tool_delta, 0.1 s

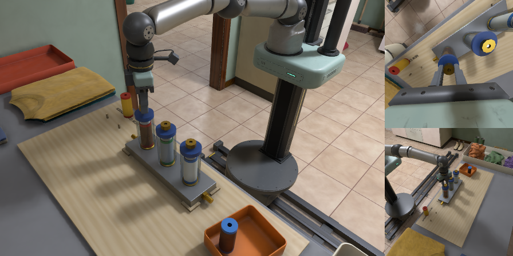R -133 495 715, -3 100 -3, 27 -2 -96, 25. Base. Camera 688, 1 63 78, 100 -1 0

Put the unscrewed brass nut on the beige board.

R500500500500500500491 B500500500
